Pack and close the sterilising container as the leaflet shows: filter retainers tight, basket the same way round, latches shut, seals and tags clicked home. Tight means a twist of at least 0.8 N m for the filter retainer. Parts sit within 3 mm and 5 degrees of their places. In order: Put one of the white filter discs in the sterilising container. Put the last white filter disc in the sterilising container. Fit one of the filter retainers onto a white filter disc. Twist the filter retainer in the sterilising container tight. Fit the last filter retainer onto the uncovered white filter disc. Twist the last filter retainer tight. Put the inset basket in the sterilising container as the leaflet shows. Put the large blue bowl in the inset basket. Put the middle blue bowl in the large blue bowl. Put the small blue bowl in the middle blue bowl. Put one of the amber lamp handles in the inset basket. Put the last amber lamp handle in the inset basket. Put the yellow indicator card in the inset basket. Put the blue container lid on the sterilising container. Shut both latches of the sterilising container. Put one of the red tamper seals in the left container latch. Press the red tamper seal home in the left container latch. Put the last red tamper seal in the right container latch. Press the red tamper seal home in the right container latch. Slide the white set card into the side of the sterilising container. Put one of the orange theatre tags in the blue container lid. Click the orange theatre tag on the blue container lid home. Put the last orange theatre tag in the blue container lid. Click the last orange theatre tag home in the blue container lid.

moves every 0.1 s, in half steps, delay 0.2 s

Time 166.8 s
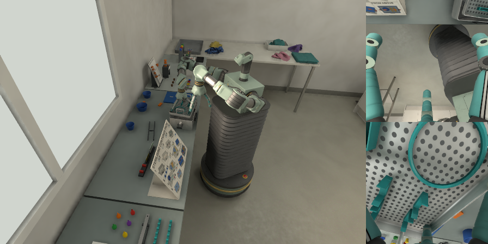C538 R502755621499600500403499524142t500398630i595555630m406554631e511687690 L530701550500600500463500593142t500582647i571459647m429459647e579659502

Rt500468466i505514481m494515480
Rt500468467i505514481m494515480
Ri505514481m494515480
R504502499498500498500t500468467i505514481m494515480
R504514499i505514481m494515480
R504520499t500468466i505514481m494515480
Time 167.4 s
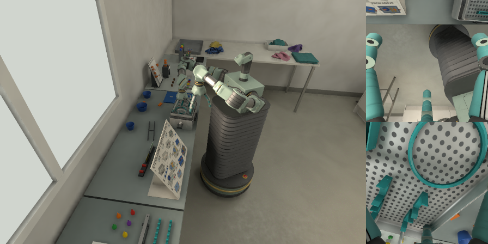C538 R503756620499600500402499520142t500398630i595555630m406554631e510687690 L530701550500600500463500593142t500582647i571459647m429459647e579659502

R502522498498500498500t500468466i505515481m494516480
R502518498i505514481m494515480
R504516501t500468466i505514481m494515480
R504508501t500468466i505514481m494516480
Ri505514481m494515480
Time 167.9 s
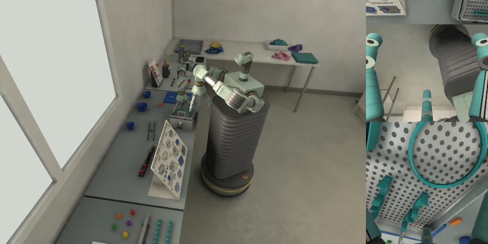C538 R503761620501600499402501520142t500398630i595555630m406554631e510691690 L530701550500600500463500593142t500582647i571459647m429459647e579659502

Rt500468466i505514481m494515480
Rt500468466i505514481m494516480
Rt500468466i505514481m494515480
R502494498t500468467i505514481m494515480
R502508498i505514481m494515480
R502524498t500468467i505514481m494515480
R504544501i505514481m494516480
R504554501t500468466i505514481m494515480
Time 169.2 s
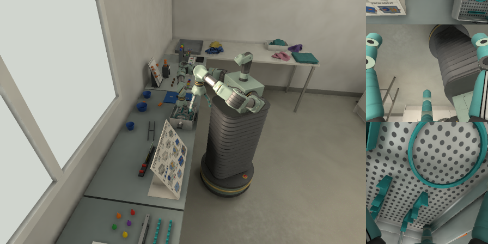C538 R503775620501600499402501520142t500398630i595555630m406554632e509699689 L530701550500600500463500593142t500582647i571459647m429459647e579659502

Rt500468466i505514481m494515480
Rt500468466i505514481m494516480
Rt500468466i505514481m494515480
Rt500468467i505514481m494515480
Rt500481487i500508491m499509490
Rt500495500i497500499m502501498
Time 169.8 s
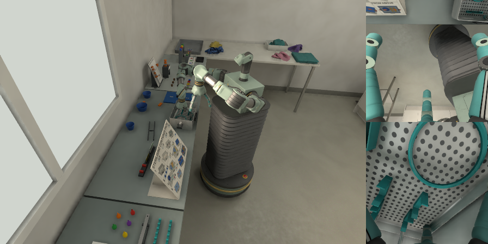C538 R503778620501600499402501520142t500398629i595555630m406554631e508701689 L530701550500600500463500593142t500582647i571459647m429459647e579659502

R500494500t500500502i496499501m503499500
R498492500t500502502i496498501
Rt500503503i497498502m502498501
R500496500t500501501i498498502m502498502
R500496500t500508505i488492509m513493509
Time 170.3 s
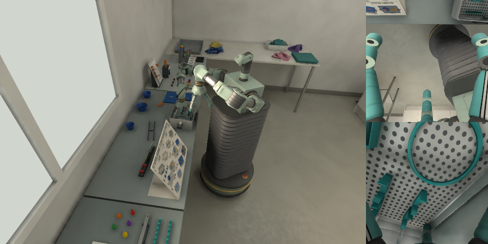C538 R503778620501600499402501520142t500398633i590552633m410552632e508701689 L530701550500600500463500593142t500582647i571459647m429459647e579659502

R502494500t500516508i477486513m524487513
R502492500t500499500i500500499m500500499
R504480501t500494497
R504468501i512507491m488506492
R502450498i505503496m495503496
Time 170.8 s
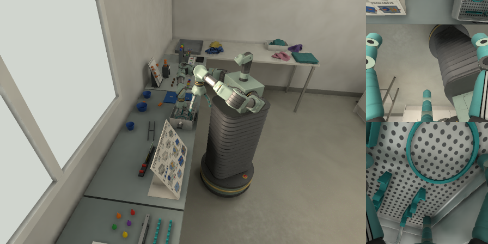C538 R502777620501600499402501520142t500406638i579545640m421546640e508700689 L530701550500600500463500593142t500582647i571459647m429459647e579659502

R502436498i501501499m499501499
R502416500
R502402500502500500500
R502408500
R502428498
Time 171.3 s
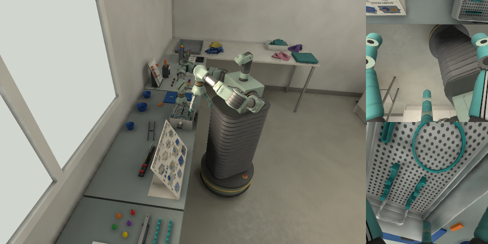C538 R502764620501600499402501520142t500400635i586550635m414550635e509694690 L530701550500600500463500593142t500582647i571459647m429459647e579659502

R502458498
R502480500
hold
R502496500
hold
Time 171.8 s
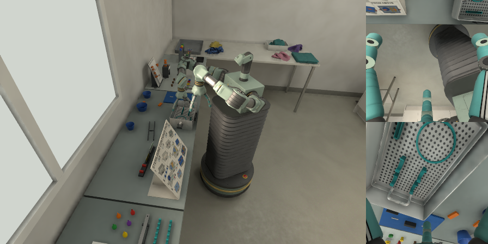C538 R502753620501600500402501520142t500400635i586550635m414550635e511686690 L530701550500600500463500593142t500582647i571459647m429459647e579659502

hold
B499497506
B498491518
B497484533
B496478545
B494473555
B494469564
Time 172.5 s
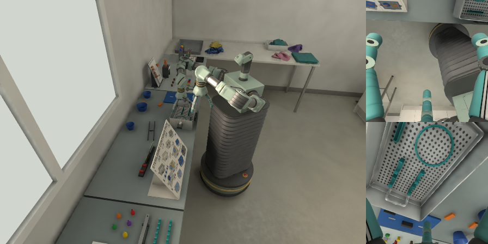C538 R502753617501600500401501515142t500400635i586550635m414550635e506686688 L533701547500600500458500591142t500582647i571459647m429459647e584659503

B494466571
B494465574
B493464574
B494465572
B494468567
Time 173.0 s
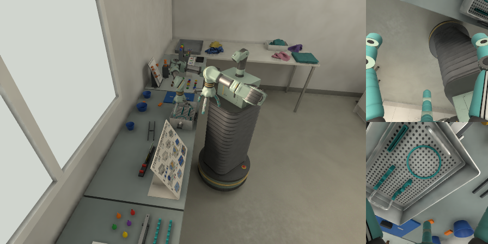C538 R499753604501600500400501490142t500400635i586550635m414550635e487686673 L547701545500600500437500578142t500582647i571459647m429459647e607659513

B495472559
B495476549
B496482538
B497488525
B499495511
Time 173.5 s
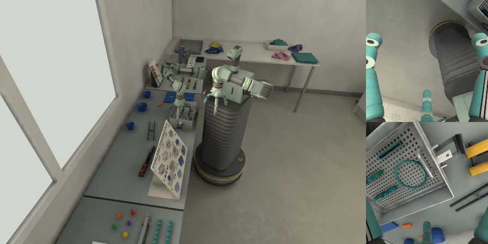C538 R500753592501600500406501467142t500400635i586550635m414550635e472686655 L560701545500600500421500561142t500582647i571459647m429459647e627659528

hold
hold
hold
hold
hold
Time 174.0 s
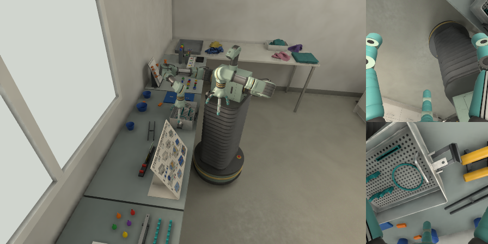C538 R501753589501600500407501463142t500400635i586550635m414550635e470686651 L563701545500600500418500557142t500582647i571459647m429459647e630659531

R484498515500510500500t500508506i494496506m506496506 Lt500492500i493504500m507504500
R462498530500522500500t500513509i490494509m510494509 Lt500488500i489506500m511506500
R430498552500540500500t500513508m510494508 Lt500489500i490506500m510506500
R407496572500552500500t500511507i489494508m512493508 Lt500491500i491505500m509505500
R391496585501562501500t500509504i488493505m512493505 Lt500494500i490506500m510506500
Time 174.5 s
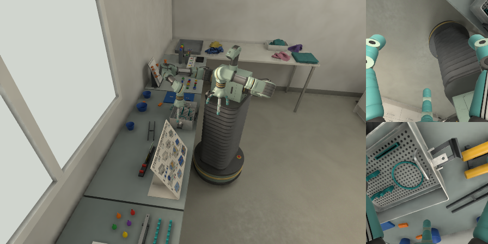C538 R498753591501600500405501468142t500407640i582547639m417548638e469686655 L563701545500600500418500557134t500575647i565463647m435463647e630659532

R385498589501564501500t500507502i488493503m510494503 Lt500495500i490506500m510506500
R382498590501566501500t500506500i490494501m509495501 Lt500495500i491505500m509505500
R382498589500566503500t500505500i489494500m511494500 Lt500493500i490506500m510506500
R383496588500566503500t500504500i491495500m510494500 Lt500492500i490506500m510506500
R383498588501566501500t500507500i496498500m505497500 Lt500492500i490506500m510506500
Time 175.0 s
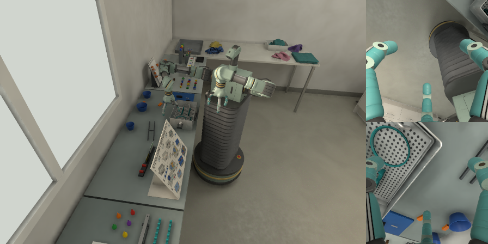C538 R475753608501600500401501511138t500421646i565537647m434538646e467690678 L563701545500600500418500557105t500564647i550471647m450471647e630659532

R383500588501566501500t500510500i497498500m503498500 Lt500492500i490506500m510506500
R382504589501568501500t500504501i496498501m504498501 Lt500492500i490506500m510506500
R382510589500568503500t500506502i485492501m515492501 Lt500491500i495503500m505503500
R385514589500568503500t500502500i500500499m501500500 Lt500490500i495503500m505503500
R386522588500566503500t500502500i500499500m501500500 Lt500488500i496502500m504502500
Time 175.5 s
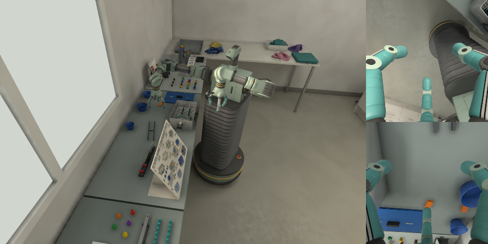C538 R449753627501600500419501558116t500432647i556533647m443533646e469695694 L563701545500600500418500557074t500552647i536479647m464479647e630659531

R387526586501566501500t500501498i507504499m493504499 Lt500498499i498501499m502501499
R396528580501562501500 Lt500494498i490506497m510506497
R407528572501554501500t500501500 Lt500496500i499501500m501501500
R428522554500542503500 Lt500493499i493504498m507504498
R452514537500530503500m499500500 Lt500486497i486508495m514508495
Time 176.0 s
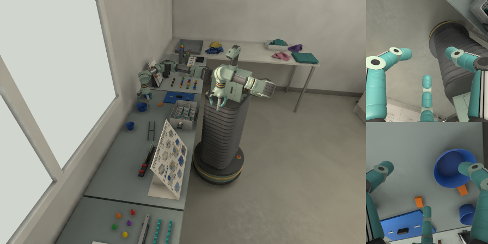C538 R423759646501600500457500590112t500435646i555532647m446532647e470698699 L563701545500600500418500557058t500541646i530483646m470483646e630659531

R475506521 Lt500499500i500499500m500499500
Li507496502m493496502
Lt500506502
R503496500
hold
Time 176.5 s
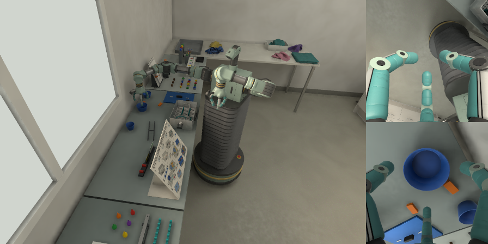C538 R412763654500600500477500597113t500435647i556532646m444532646e469700696 L563701545500600500418500557043t500533646i524486645m476486645e630659531

hold
hold
L506498500
R504496498 L507496501
hold
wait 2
